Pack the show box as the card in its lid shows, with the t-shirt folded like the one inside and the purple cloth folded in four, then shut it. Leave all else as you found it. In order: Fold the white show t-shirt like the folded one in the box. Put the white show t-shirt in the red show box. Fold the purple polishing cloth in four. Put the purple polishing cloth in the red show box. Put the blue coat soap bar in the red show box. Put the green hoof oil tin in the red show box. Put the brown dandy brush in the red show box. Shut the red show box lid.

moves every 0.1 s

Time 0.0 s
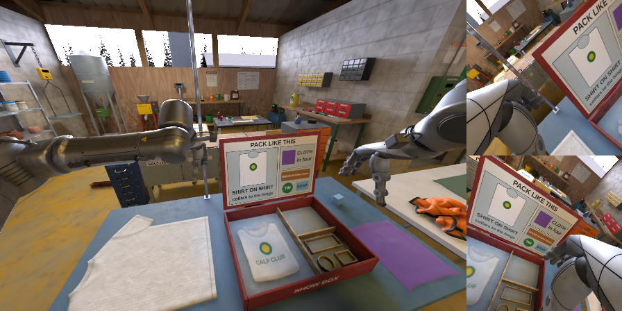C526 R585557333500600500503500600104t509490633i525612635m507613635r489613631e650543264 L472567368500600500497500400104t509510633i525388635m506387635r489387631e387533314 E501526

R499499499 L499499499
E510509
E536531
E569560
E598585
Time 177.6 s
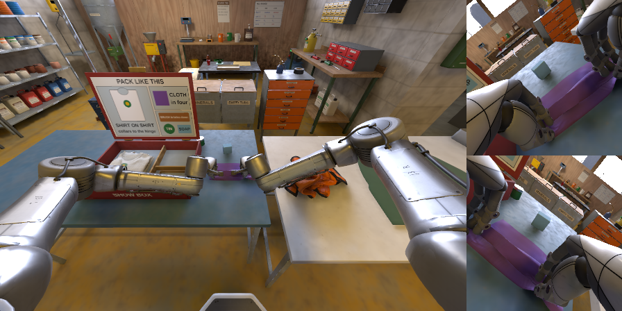C542 R515645382497600509490491599003t517541635i525560635m506560635r489561631e594555327 L476645380502600509489509401003t517459635i525439636m506440635r488439632e393574315 E500542

R501499505503500500500e497502501 L500499505503500499500
R500499505503500500500e497501501 L500499505503500499500
R500499504 L500499504
R500499502502500500500 L500499503502500500500
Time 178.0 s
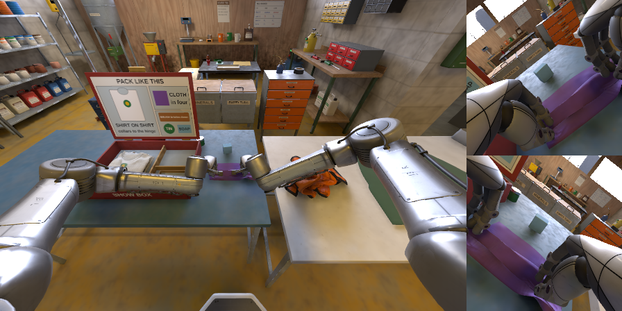C542 R515645384497599513490487599003t517541635i525560635m506560635r489561631e593555327 L476645382503599513489513401003t517459635i525439636m506440635r488439632e393575315 E500542

hold
hold
R491501499498494500500 L497502500498506500500
R482505498496489500500 L493507501496511501500
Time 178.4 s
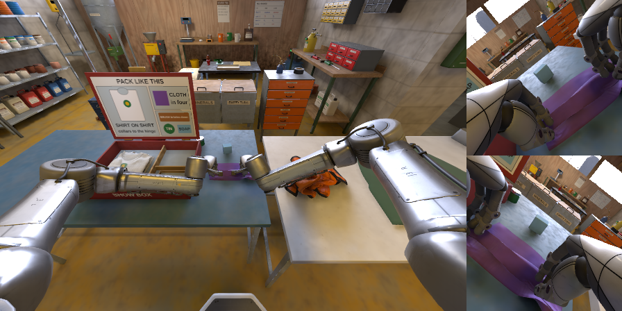C542 R515645384497599514489486598003t517541635i525560635m506560635r489561631e593555328 L476645383503599514489514402003t517459635i525439636m506440635r488439632e392575315 E500542

R479508498495491499500 L491509503496508501500e497490502
R481510498496497499500 L493510503496503501500
R488510498 L496510501
R497510498499500500500e493506501 L499508500499500500500
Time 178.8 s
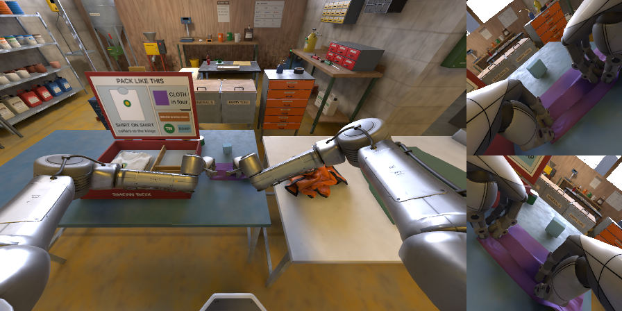C542 R506650384497600507480493598003t517541635i525560635m506560635r489561631e587557329 L473650384503600507479508403003t517459635i525439636m506440635r488439632e391572315 E500542

R501508499 L501506499
R501505499 L501504499
R501503499 L500504499
R501502499
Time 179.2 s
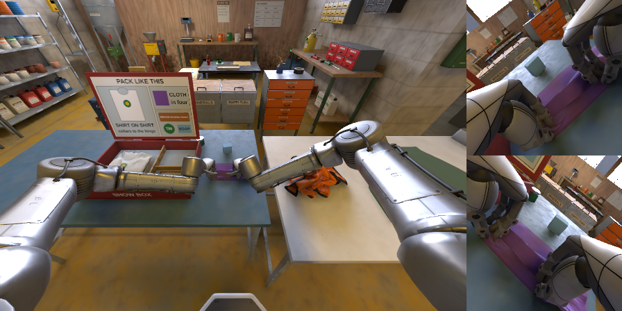C542 R506652384497600506479493598003t517541635i525560635m506560635r489561631e586558330 L473652384503600507479507402003t517459634i525439636m506440635r488439632e392574315 E500542

hold
Rm500501500 L500502499
Lt500501500
hold
Rt500497500i500502500m500502501r500502500 Lt500503500i500499500m500498500r500499500
R500502500t499493500i500506500m500506501r500505500 L500501500t499507500i500495500m500494500r500495500
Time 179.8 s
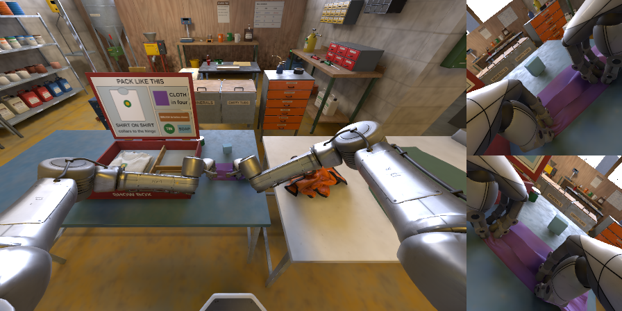C542 R506652384497600506479493598004t517541634i525561635m506561635r489562631e586558330 L473652385503600507479507403004t517459634i525439636m506439635r488438632e392575315 E500542

R500502502t498488499i500511500m500511500r500508500 L500501501t498511500i500492500m500489500r500492500
R500502502t497484499i500515500m500516500r500510500 L500501502499500500500t497516500i500489500m500485501r500490499
R500501502t497480500i500517500m500518500r500511500 L500501502t497519500i500489500m500483500r500490500
R500501501t496478500i500517499m500519500r500511500 L501501501t497522499i500489500m500482500r500489500
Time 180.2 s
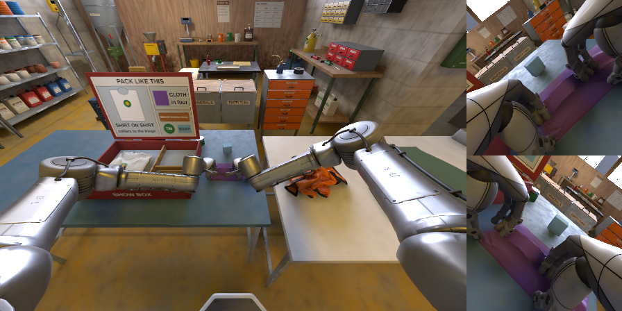C542 R506653385497600506479493598030t515530632i524576635m506576635r489573631e585558330 L473653385503600506479507402025t515469633i525428635m506427634r488428631e392574316 E500542

R500501501t496476499i500517498m500518499r500511500 L501501501t496524499i500489500m500480500r500489500
R500501501t496476499i500507500m500508500r500511500 L500501501t497519499i500489500m500482499r500489500
R500501501t497480499m500501501r500508500 L500500502t498515500i500491500m500491500r500491500
R500501501500500500500t499502502i500496502m500499501r500502500 L501500502m500502501
